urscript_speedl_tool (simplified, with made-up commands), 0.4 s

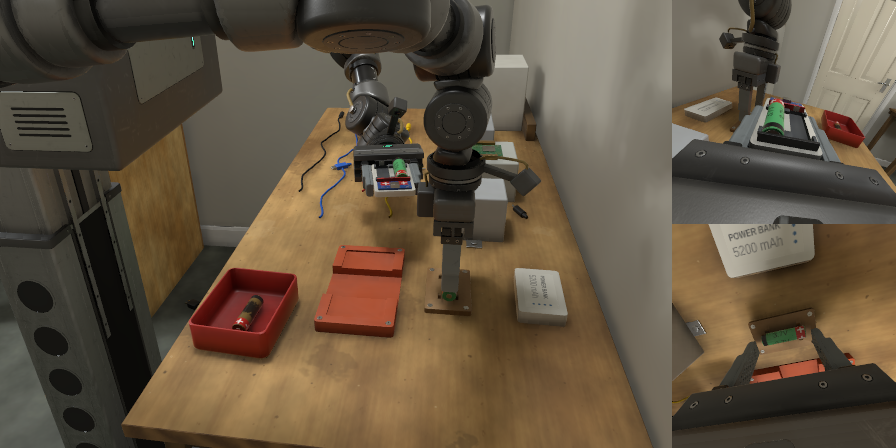R 134 413 646, 0 100 0, -18 0 -98, 74. L 69 355 776, 0 0 -100, -100 0 0, 58. Base. Camera 1308, -2 47 88, 100 4 0

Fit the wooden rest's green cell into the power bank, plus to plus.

right: speedl(in_tool([0.000, 0.001, 0.019, 0.00, 0.00, 0.00]), a=5)
right: rq_move(84)
left: speedl(in_tool([0.000, 0.000, 0.000, 0.00, 0.00, 0.00]), a=5)
left: rq_move(144)
set_base([0.000, 0.000, 0.000])
